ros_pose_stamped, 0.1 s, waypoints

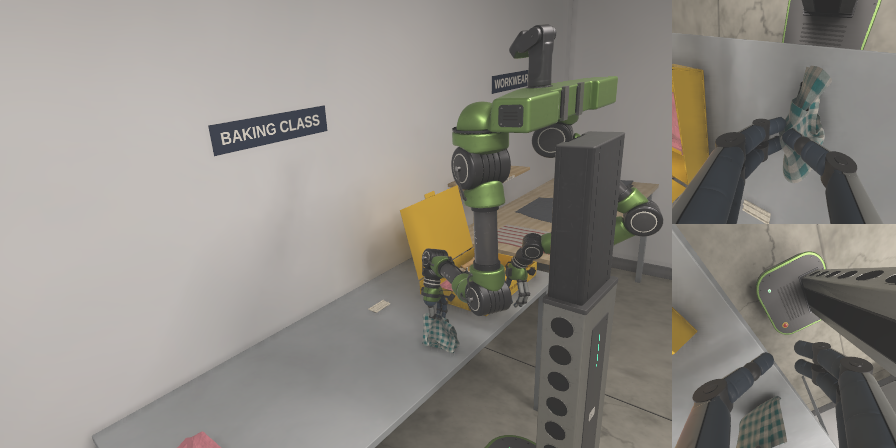R 171 -172 139, -9 25 -96, -94 31 17, 22, tips 0 -20 145, 12 20 146, -12 19 147. L 341 69 130, 1 -34 -94, -9 94 -33, 0, tips 0 6 146, 12 -6 148, -12 -6 147. Base. Camera -563 1288 1040, 72 -61 -32, -67 -74 -10
right_pose: {position: {x: 0.1706, y: -0.1715, z: 0.1392}, orientation: {x: -0.575, y: 0.807, z: 0.128, w: 0.036}}
right_gripper: {position: 0.0220}
right_thumb: {thumb_x: 0.0000, thumb_y: -0.0200, thumb_z: 0.1454}
right_index: {index_x: 0.0115, index_y: 0.0195, index_z: 0.1465}
right_middle: {middle_x: -0.0115, middle_y: 0.0187, middle_z: 0.1468}
left_pose: {position: {x: 0.3414, y: 0.0689, z: 0.1303}, orientation: {x: 0.047, y: -0.984, z: 0.170, w: 0.004}}
left_gripper: {position: 0.0000}
left_thumb: {thumb_x: 0.0000, thumb_y: 0.0062, thumb_z: 0.1456}
left_index: {index_x: 0.0115, index_y: -0.0063, index_z: 0.1476}
left_middle: {middle_x: -0.0115, middle_y: -0.0060, middle_z: 0.1468}
base: {forward: 0.0000, left: 0.0000, turn_left: 0.000}

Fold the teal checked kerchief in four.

right_pose: {position: {x: 0.1704, y: -0.1715, z: 0.1392}, orientation: {x: -0.575, y: 0.807, z: 0.128, w: 0.038}}
right_gripper: {position: 0.0223}
right_thumb: {thumb_x: 0.0000, thumb_y: -0.0200, thumb_z: 0.1455}
right_index: {index_x: 0.0115, index_y: 0.0196, index_z: 0.1465}
right_middle: {middle_x: -0.0115, middle_y: 0.0185, middle_z: 0.1468}
left_pose: {position: {x: 0.3574, y: 0.0956, z: 0.1601}, orientation: {x: 0.047, y: -0.984, z: 0.174, w: 0.004}}
left_thumb: {thumb_x: 0.0000, thumb_y: -0.0181, thumb_z: 0.1309}
left_index: {index_x: 0.0115, index_y: 0.0148, index_z: 0.1363}
left_middle: {middle_x: -0.0115, middle_y: 0.0131, middle_z: 0.1367}
base: {forward: 0.0001, left: -0.0002, turn_left: 0.000}
